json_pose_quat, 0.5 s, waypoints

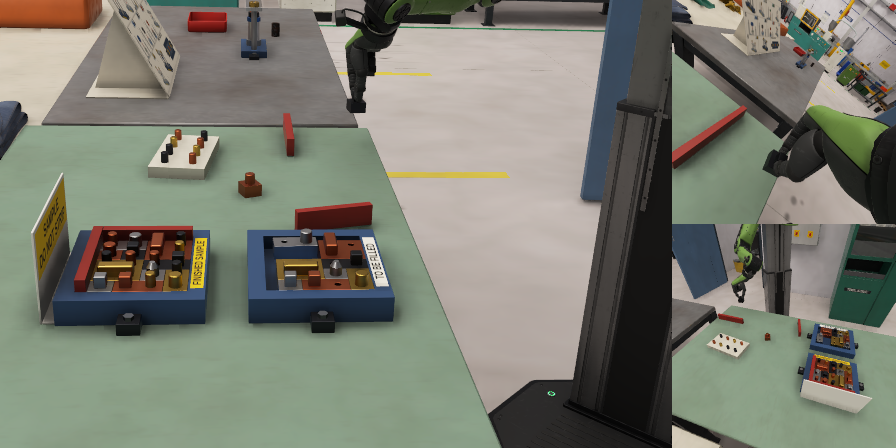R 344 -467 105, 1 -2 -100, -59 -81 1, 3, tips 15 34 124, 16 58 125, 6 45 63, -10 43 56. Base. Camera 1661 599 558, -71 -59 -39, -65 76 4
{"arm": {"position": [0.344, -0.467, 0.105], "rotation": [0.009, 0.951, -0.308, 0.007], "gripper": 0.003, "thumb": [0.015, 0.034, 0.124], "index": [0.016, 0.058, 0.125], "middle": [0.006, 0.045, 0.063], "ring": [-0.010, 0.043, 0.056]}, "base": [0.000, 0.000, 0.000]}

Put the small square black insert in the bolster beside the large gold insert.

{"arm": {"position": [0.346, -0.466, 0.106], "rotation": [0.010, 0.951, -0.308, 0.006], "gripper": 0.000, "thumb": [0.017, 0.053, 0.117], "index": [0.019, 0.038, 0.118], "middle": [0.006, 0.044, 0.063], "ring": [-0.010, 0.042, 0.056]}, "base": [0.014, 0.001, 0.206]}
